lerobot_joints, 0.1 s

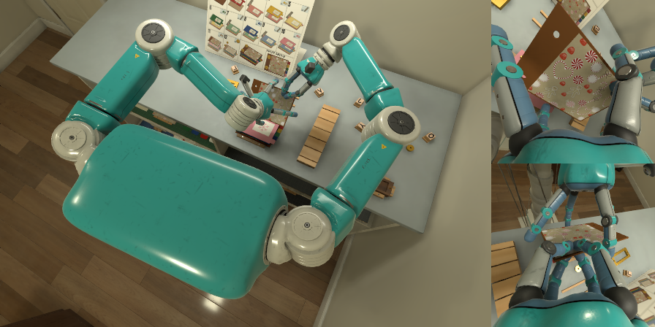R joints 80 40 -66 66 138 -99 18, 450 -105 206, -61 51 -60, 77 57 -30, 3, tips 0 -8 122, 7 0 123, 0 9 122, -9 0 123. L joints 97 17 -82 112 -131 94 111, 421 -58 173, 70 -9 -71, 71 -5 70, 126, tips 0 71 123, 96 0 109, 0 -71 123, -97 0 108. Torso joints 414. Base. Camera -12 -202 845, 29 19 -94, 38 -92 -6
{"right_j1.pos": 80.2, "right_j2.pos": 39.9, "right_j3.pos": -65.7, "right_j4.pos": 65.6, "right_j5.pos": 137.9, "right_j6.pos": -98.5, "right_j7.pos": 17.9, "right_grip.pos": 3, "right_thumb_x.pos": 0.0, "right_thumb_y.pos": -7.6, "right_thumb_z.pos": 122.3, "right_index_x.pos": 7.3, "right_index_y.pos": 0.0, "right_index_z.pos": 122.9, "right_middle_x.pos": 0.0, "right_middle_y.pos": 9.1, "right_middle_z.pos": 122.3, "right_ring_x.pos": -8.8, "right_ring_y.pos": 0.0, "right_ring_z.pos": 122.7, "left_j1.pos": 97.5, "left_j2.pos": 16.9, "left_j3.pos": -81.8, "left_j4.pos": 111.6, "left_j5.pos": -131.4, "left_j6.pos": 93.8, "left_j7.pos": 110.9, "left_grip.pos": 100, "left_thumb_x.pos": 0.0, "left_thumb_y.pos": 70.9, "left_thumb_z.pos": 123.0, "left_index_x.pos": 95.9, "left_index_y.pos": 0.0, "left_index_z.pos": 108.8, "left_middle_x.pos": 0.0, "left_middle_y.pos": -70.6, "left_middle_z.pos": 123.0, "left_ring_x.pos": -96.6, "left_ring_y.pos": 0.0, "left_ring_z.pos": 108.0, "t1.pos": 413.6, "forward.pos": 0.0, "left.pos": 0.0, "turn_left.pos": 0.0}

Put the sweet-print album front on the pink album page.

{"right_j1.pos": 80.2, "right_j2.pos": 39.9, "right_j3.pos": -65.7, "right_j4.pos": 65.5, "right_j5.pos": 137.9, "right_j6.pos": -98.6, "right_j7.pos": 17.9, "right_grip.pos": 0, "right_thumb_x.pos": 0.0, "right_thumb_y.pos": 1.4, "right_thumb_z.pos": 117.3, "right_index_x.pos": -7.7, "right_index_y.pos": -1.0, "right_index_z.pos": 113.9, "right_middle_x.pos": 0.5, "right_middle_y.pos": -3.0, "right_middle_z.pos": 115.5, "right_ring_x.pos": 3.2, "right_ring_y.pos": -1.0, "right_ring_z.pos": 116.2, "left_j1.pos": 97.5, "left_j2.pos": 16.9, "left_j3.pos": -81.7, "left_j4.pos": 111.7, "left_j5.pos": -131.3, "left_j6.pos": 93.8, "left_j7.pos": 111.0, "left_grip.pos": 94, "left_thumb_x.pos": 0.0, "left_thumb_y.pos": 65.4, "left_thumb_z.pos": 123.0, "left_index_x.pos": 95.8, "left_index_y.pos": 0.0, "left_index_z.pos": 109.4, "left_middle_x.pos": 0.0, "left_middle_y.pos": -65.7, "left_middle_z.pos": 123.0, "left_ring_x.pos": -96.1, "left_ring_y.pos": 0.0, "left_ring_z.pos": 108.3, "t1.pos": 413.6, "forward.pos": 0.0, "left.pos": 0.0, "turn_left.pos": 0.0}
